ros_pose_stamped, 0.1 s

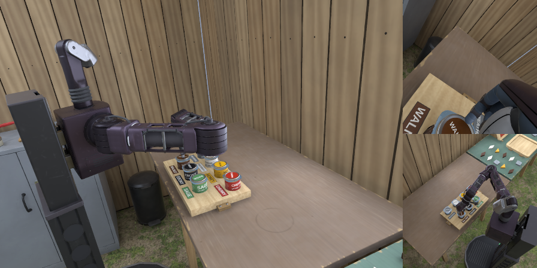R 360 -60 910, 0 0 -100, 44 90 0, 20, tips 13 16 105, 13 61 105, 5 36 62, -8 34 55, -18 33 49. Base. Camera -130 -945 1374, 52 77 -36, 79 -59 -12
pose: {position: {x: 0.3602, y: -0.0596, z: 0.9100}, orientation: {x: -0.228, y: -0.974, z: 0.001, w: 0.001}}
gripper: {position: 0.0200}
thumb: {thumb_x: 0.0125, thumb_y: 0.0159, thumb_z: 0.1045}
index: {index_x: 0.0128, index_y: 0.0605, index_z: 0.1053}
middle: {middle_x: 0.0053, middle_y: 0.0364, middle_z: 0.0617}
ring: {ring_x: -0.0082, ring_y: 0.0335, ring_z: 0.0549}
little: {little_x: -0.0179, little_y: 0.0330, little_z: 0.0495}
base: {forward: 0.0000, left: 0.0000, turn_left: 0.000}

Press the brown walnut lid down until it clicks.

pose: {position: {x: 0.3602, y: -0.0593, z: 0.9068}, orientation: {x: -0.228, y: -0.974, z: 0.001, w: 0.001}}
gripper: {position: 0.0193}
thumb: {thumb_x: 0.0124, thumb_y: 0.0165, thumb_z: 0.1045}
index: {index_x: 0.0128, index_y: 0.0615, index_z: 0.1053}
middle: {middle_x: 0.0052, middle_y: 0.0367, middle_z: 0.0622}
ring: {ring_x: -0.0084, ring_y: 0.0335, ring_z: 0.0558}
little: {little_x: -0.0178, little_y: 0.0327, little_z: 0.0501}
base: {forward: 0.0000, left: 0.0001, turn_left: 0.000}
